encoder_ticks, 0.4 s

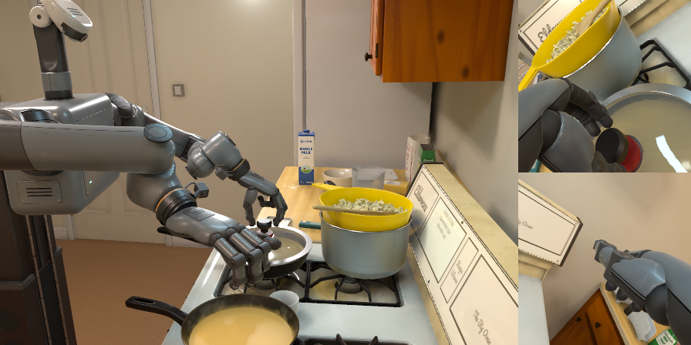R joints 110 121 -115 127 -143 62 -96, 504 -468 1164, 31 -26 -91, 71 -58 41, 0, tips 66 95 79, 27 81 104, 6 85 110, -16 79 105. L joints 45 42 -60 123 24 -94 81, 524 43 1058, 1 0 -100, -100 -7 -1, 44, tips 17 -16 124, 26 -77 125, 6 -77 124, -13 -40 67. Torso joints 770. Base. Camera 568 -1065 1507, -5 96 -28, 100 4 -3
3299,3422,739,3490,421,2749,955,0,66,95,79,27,81,104,6,85,110,-16,79,105,2565,2528,1369,3453,2318,976,2965,44,17,-16,124,26,-77,125,6,-77,124,-13,-40,67,770,0,0,2048

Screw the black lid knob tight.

3299,3422,739,3489,421,2749,955,0,66,95,79,27,81,104,6,85,110,-16,79,105,2563,2534,1370,3456,2322,988,2952,33,17,-22,124,26,-72,125,6,-72,124,-13,-40,66,770,0,0,2048
